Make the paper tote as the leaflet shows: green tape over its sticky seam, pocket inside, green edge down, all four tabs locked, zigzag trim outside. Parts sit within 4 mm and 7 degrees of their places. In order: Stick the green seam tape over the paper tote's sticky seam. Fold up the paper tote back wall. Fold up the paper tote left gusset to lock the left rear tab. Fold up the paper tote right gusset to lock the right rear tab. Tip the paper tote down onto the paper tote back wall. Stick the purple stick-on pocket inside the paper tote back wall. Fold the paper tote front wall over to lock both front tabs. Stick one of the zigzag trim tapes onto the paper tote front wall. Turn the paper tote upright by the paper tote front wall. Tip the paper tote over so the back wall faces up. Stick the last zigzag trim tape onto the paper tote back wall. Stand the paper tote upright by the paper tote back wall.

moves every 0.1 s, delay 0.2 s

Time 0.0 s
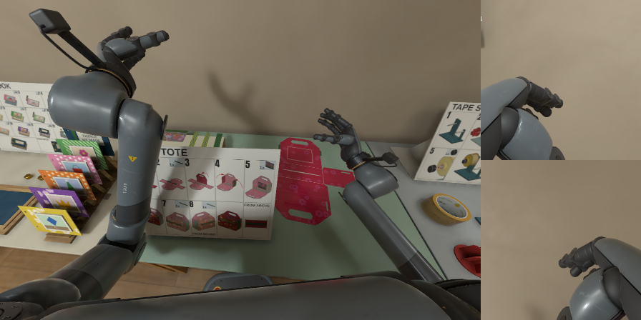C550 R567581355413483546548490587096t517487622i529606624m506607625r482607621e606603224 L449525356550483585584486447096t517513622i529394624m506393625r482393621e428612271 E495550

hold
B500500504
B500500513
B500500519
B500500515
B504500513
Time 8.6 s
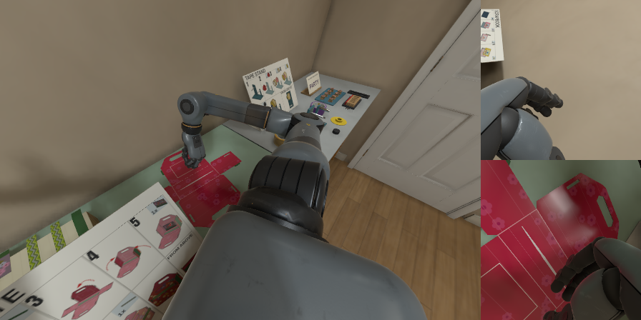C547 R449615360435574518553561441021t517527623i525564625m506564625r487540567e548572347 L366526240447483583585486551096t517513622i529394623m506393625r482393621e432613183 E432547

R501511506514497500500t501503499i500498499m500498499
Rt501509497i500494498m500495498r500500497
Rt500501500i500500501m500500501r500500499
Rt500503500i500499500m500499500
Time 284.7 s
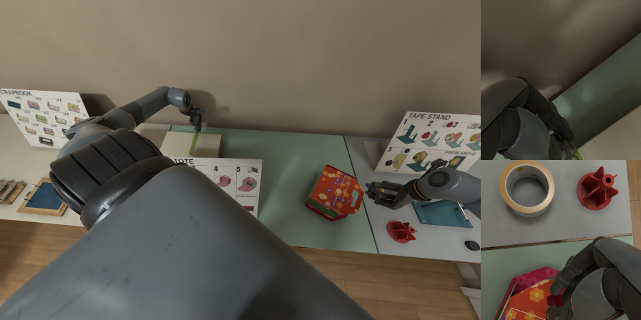C560 R628649304453569555546572448012t517533623i525561625m506561625r487540567e620563211 L443667394497593463493463407000t517463624i524448625m506448625r487460567e410582313 E540560

Lt501493497i500504498m500503498
Li500505498m500504498r500500497
Lt501493498r500500497
L500499500i500504499m500503499r500500497
Lr500500497
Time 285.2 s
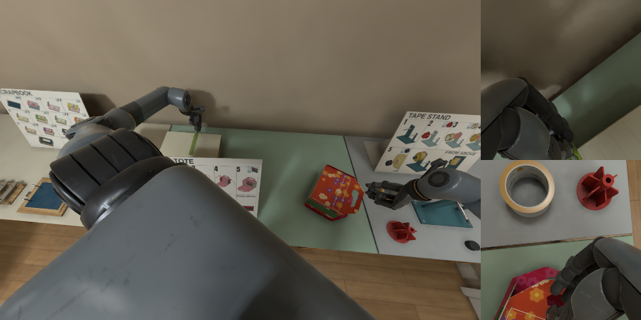C560 R628649304453569555546572448012t517533623i525561625m506561625r487540567e620563211 L443667394497593463493462408000t517462623i524448624m506448624r487460564e410582313 E540560

Lr500500497
hold
Lr500499497
hold
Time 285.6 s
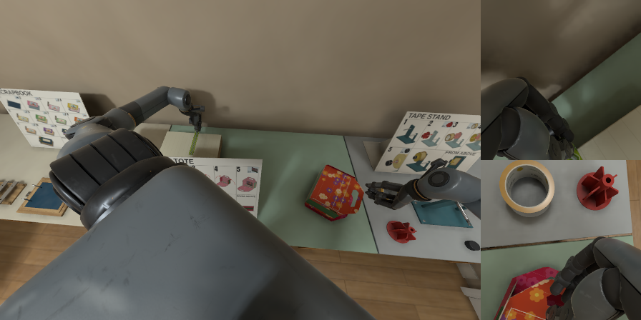C560 R628649304453569555546572448012t517533623i525561625m506561625r487540567e620563211 L443667394497593463493463408000t517462623i524449625m506448624r487460560e410582313 E540560

L498499499
Lr500499499
hold
L499500500
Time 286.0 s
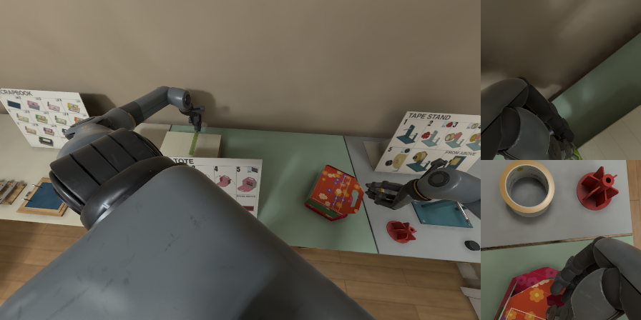C560 R628649304453569555546572448012t517533623i525561625m506561625r487540567e620563211 L442667394497593463493463408000t517462623i524449625m506448624r487459557e410582313 E540560

hold
L499498498
L498492493
L497488489
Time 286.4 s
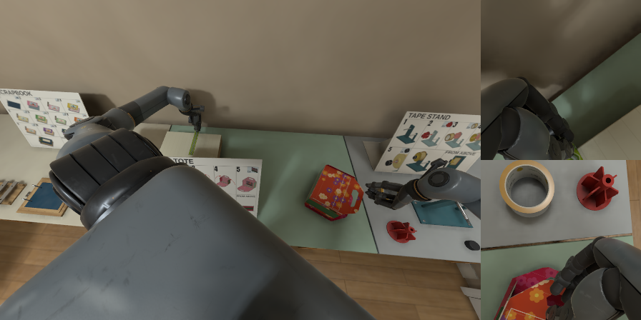C560 R628649304453569555546572448012t517533623i525561625m506561625r487540567e620563211 L442666394497593463493463407000t517462623i524449625m506448624r487458557e410582313 E540560

L496488487r500499500
L496486485t500493498m500504498
L496482482
L496477480i500503499
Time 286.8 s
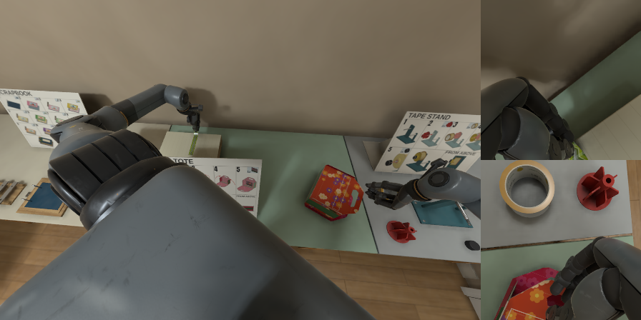C560 R628649304453569555545572448012t517533623i525561625m506561625r487540567e620563211 L442662390497593463493463407000t517461623i524450624m506448624r486458557e406578310 E540560

L496474477e482480482
Re501497502 L496474475
L497474475
L498475476
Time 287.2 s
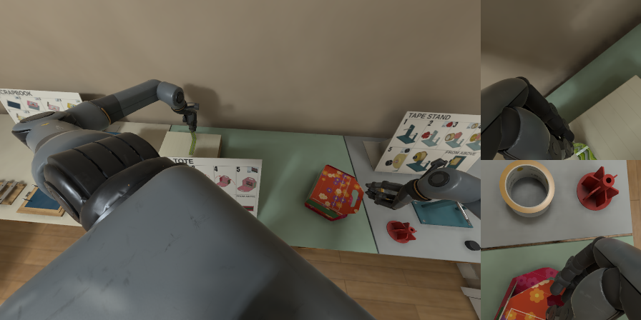C560 R628649304453569555545572448012t517533623i525561625m506561625r487540567e620563211 L441652382497593463493463407000t517461623i524449625m506448624r486457557e399570304 E540560

L499477477
L499480479
L499482482
L499484486
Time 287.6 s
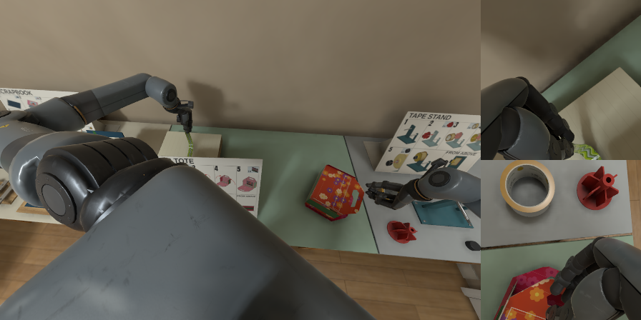C560 R628648304453569555546572448012t517533623i525561625m506561625r487540567e621562212 L440641371497593464493463407000t517461623i524449625m506448624r486457557e393561295 E540560

L499487490
L499489493
L500488495e498504491
L500485496e499509491
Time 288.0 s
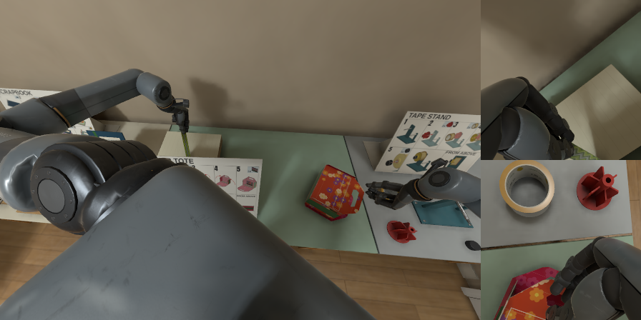C560 R628648304453569555546572448012t517533623i525561625m506561625r487540567e621562212 L439634365497593463494463407000t517461623i524449625m506448624r486457557e390558289 E540560

L500480498e500507494
L500481499
L500490500i500505498m500502499
hold
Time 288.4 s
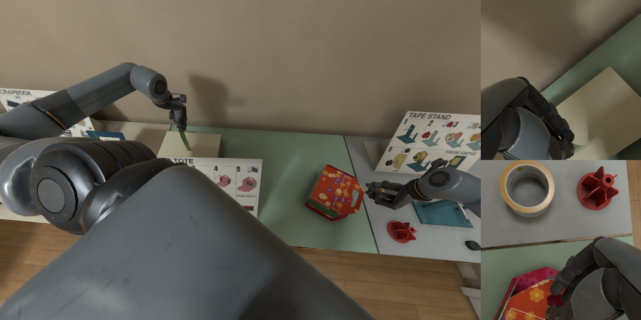C560 R628648304453569555546572448012t517533623i525561625m506561625r487540567e621562211 L439627363497593463494463407000t517461623i524449625m506448624r486457557e390560285 E540560

L500500500
hold
L501499500499499500500
L504498500498497499500
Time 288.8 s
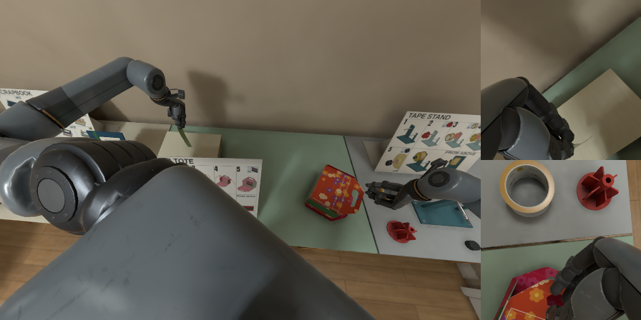C560 R628648304453569555546572448012t517533623i525561625m506561625r487540567e620562211 L439625363497593463493463407000t517461623i524449625m506448624r486457557e390560285 E540560

L507497500497494499500
L511496500496492499500
L514495499494490499500
L517493499492487499500
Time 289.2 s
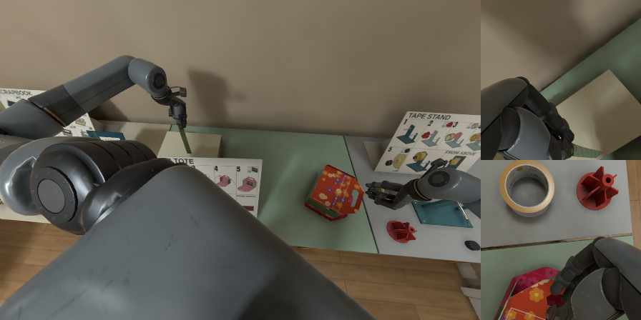C560 R628648304453569555546572448012t517533623i525561625m506561625r487540567e621562212 L441624363500592460498460408000t517461623i524449625m506448624r486457557e390560287 E540560

L521492499490484498500
L524491498489482497500
L527490498488480497500
L530488497486477497500
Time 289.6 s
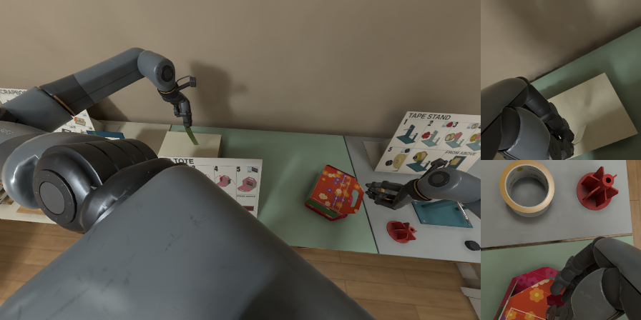C560 R628648304453569555546572448012t517533623i525561625m506561625r487540567e621562212 L449621362511586451514450415000t517461623i524449625m506448624r486457557e392558295 E540560

L532487497485476497500
L532487497485475497500
L532488496485475496500
L532488495485475496500
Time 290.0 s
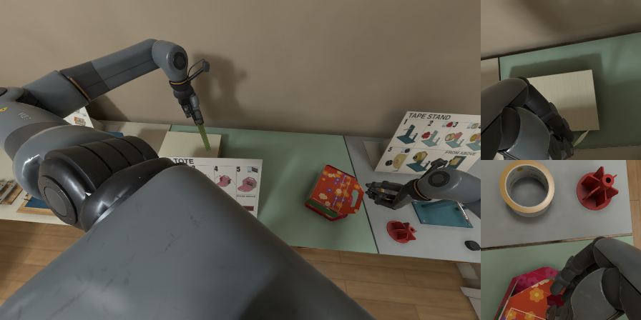C560 R628648304453569555546572448012t517533623i525561625m506561625r487540567e621562212 L463616361533574441537433436000t517461623i524449625m506448624r486457557e397556306 E540560

L532489495485475497500
L533489495486475497500
L533490494485475496500
L533490493485475496500
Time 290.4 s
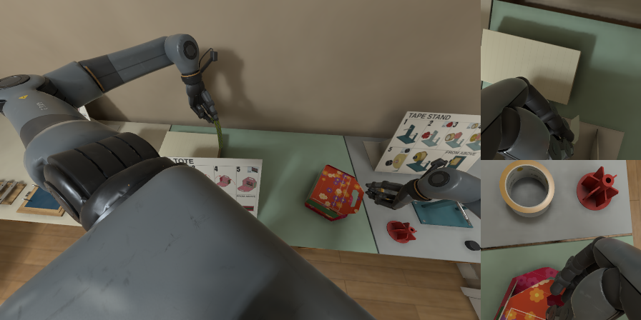C560 R628648304453569555546572448012t517533623i525561625m506561625r487540567e621562212 L478610359559558444551419470000t517461623i524449625m506448624r486457557e401556313 E540560

L533491493485475497500
L534492492485475496500
L534493491486475496500
L535494490486475497500
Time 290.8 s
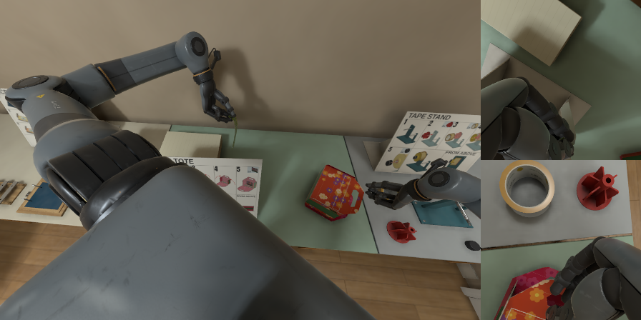C560 R628648304453569555546572448012t517533623i525561625m506561625r487540567e620562211 L494605356580543459551414509000t517461623i524449625m506448624r486457557e404559317 E540560

L536495489487476497500
L538497488489478498500
L540498488492479499500
L541499487495481500500i499506498m500502500
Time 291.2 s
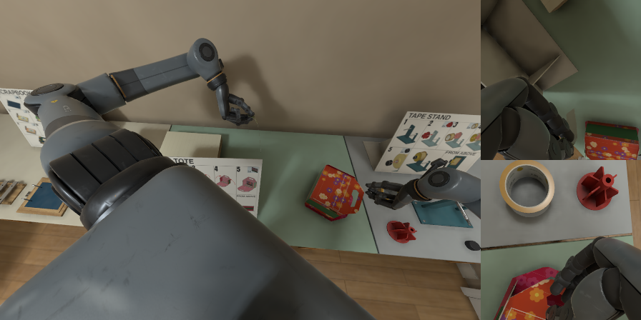C560 R628648304453569555546572448012t517533623i525561625m506561625r487540567e621562212 L510602353593533484536418544000t517461623i524449625m506448624r486457557e406564318 E540560

L543500485497483501500
L544502485500484503500
L545504485502485504500
L547505484504487505500
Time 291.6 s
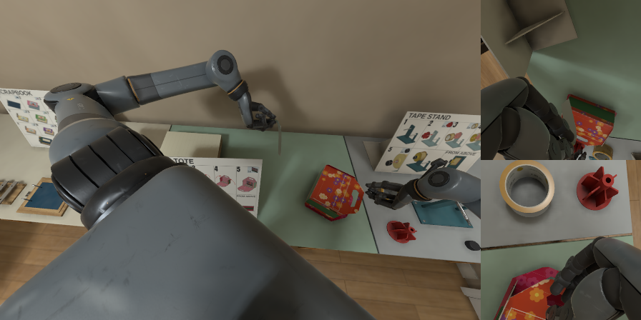C560 R628648304453569555546572448012t517533623i525561625m506561625r487540567e621562212 L529602348594532509521423560000t517461623i524449625m506447625r486457557e411566323 E540560

L549507482505489506500e548514529
L549508482507491507500e557518526
L549509481508491508500
L549511481507491508500
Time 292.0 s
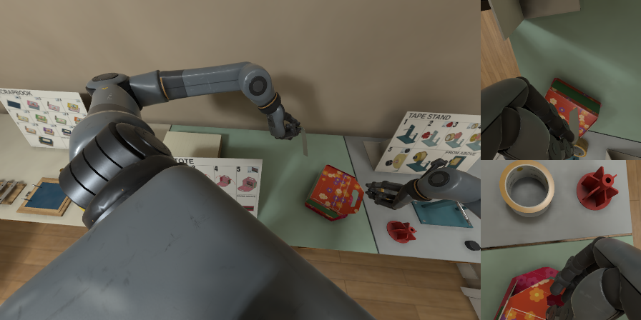C560 R628648304453569555546572448012t517533623i525561625m506561625r487540567e621562212 L550604342588538529514422561000t517461623i524449625m506448625r486457557e428568335 E540560

L549512480507491508500
L548513480507491508500
L547514480507491508500
L548514479507491508500
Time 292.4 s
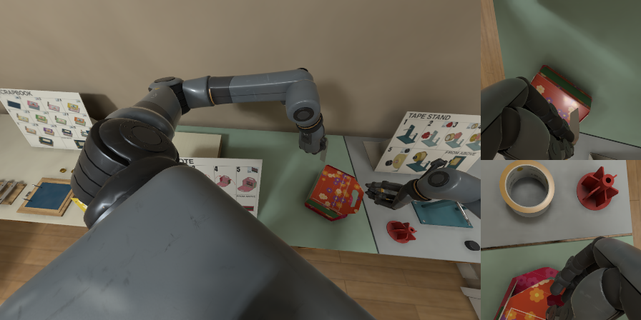C560 R628649304453569555546572448012t517533623i525561625m506561625r487540567e620562212 L571609334578544545516417554000t517461623i524449625m506448625r486457557e457575343 E540560

L546514480506492507500
L542514482506493506500
L536512484505493506500
L531510486504494505500
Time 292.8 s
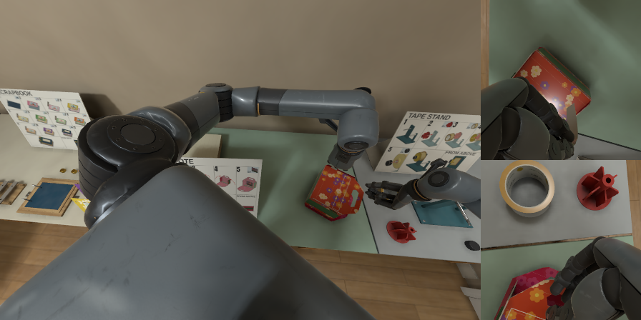C560 R628649304453569555546572448012t517533623i525561625m506561625r487540567e620562212 L592616326566547559519414547000t517461623i524449625m506448625r486457557e488577338 E540560

L527509489504495504500
L522508491503496503500
L517506492502497502500e522491484
L512504495501498502500e517489489
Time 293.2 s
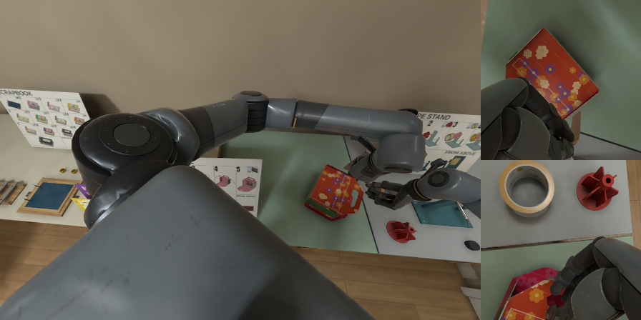C560 R628649304453569555546572448012t517533623i525561625m506561625r487540567e620562212 L607621320556547568522412542000t517461623i524449625m506448625r486457557e509574327 E540560

L508502497501499501500e511492493
hold
hold
Lt501493498m500503498
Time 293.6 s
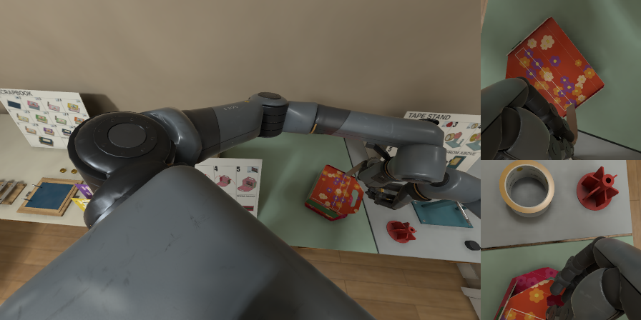C560 R628649304453569555546572448012t517533623i525561625m506561625r487540567e620562212 L612623317552547572523412541000t517461623i524449625m506448625r486457557e517571322 E540560

hold
L500502500
L501506501
L501509502
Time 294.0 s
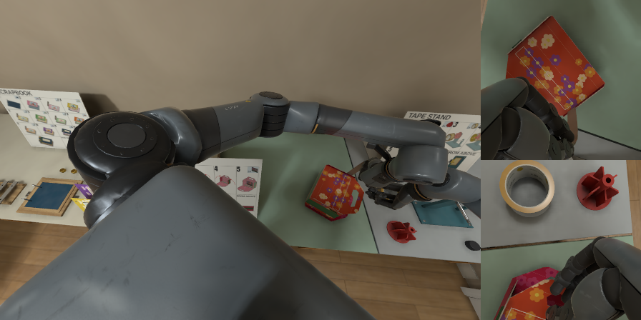C560 R628648304453569555546572448012t517533623i525561625m506561625r487540567e621562211 L613623317552546571523412541000t517462623i524449625m506448625r486457557e517570321 E540560

L501509502499499501500
L501509501
L501509500500500500500
L499507498
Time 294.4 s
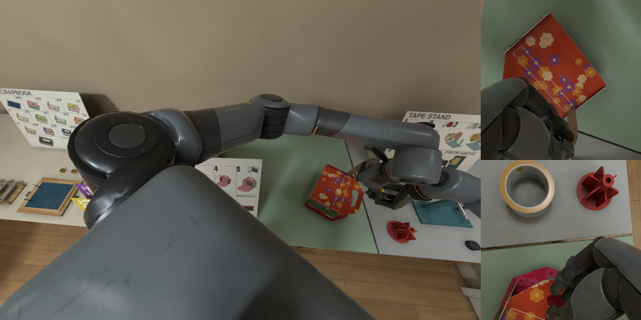C560 R628648304453569555546572448012t517533623i525561625m506561625r487540567e620562212 L613626318551547571523412542000t517462623i524449625m506448625r486457557e517571320 E540560

L496504495
L494502491499500501500
L492500488497500502500
L491499487493500504500
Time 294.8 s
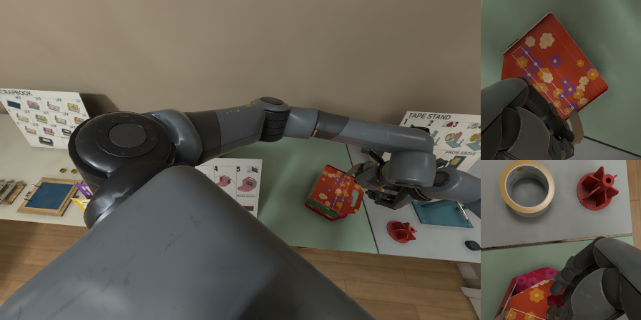C560 R628648304453569555546572448012t517533623i525561625m506561625r487540567e620562212 L613629317551547572523412542000t517462623i524449625m506448625r486457557e517573320 E540560

L491498488490501507500
L491499488488501509500
L492501488487501509500
L493503488489500507500
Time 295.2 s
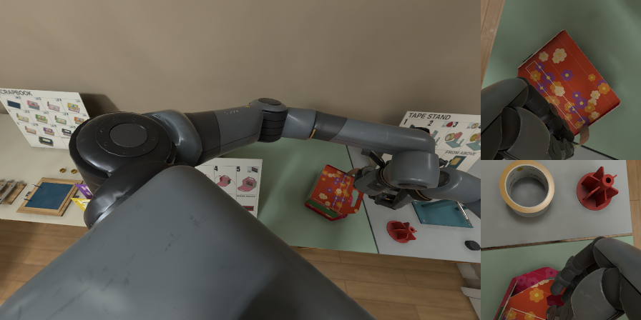C560 R628648304453569555546572448012t517533623i525561625m506561625r487540567e620562212 L609629311549557566529418550000t517462623i524449625m506448625r486457557e516574320 E540560

L493505490496500503500
L494507492503500498500
L496508494510499493500
L497509496514499491500
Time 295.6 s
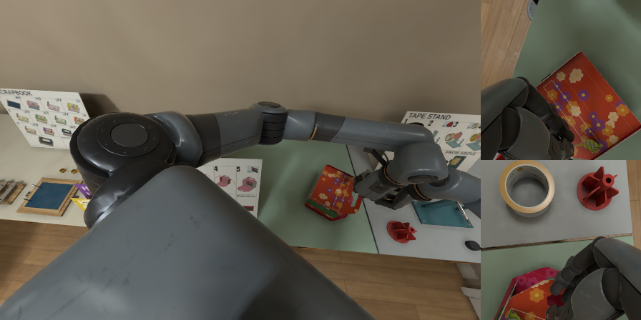C560 R628648304453569555546572448012t517533623i525561625m506561625r487540567e620562211 L605631306543570557537429560000t517462623i524449625m506448625r486457557e516575319 E540560

L498509497515499490500
L500506498512499491500
L500503499
hold
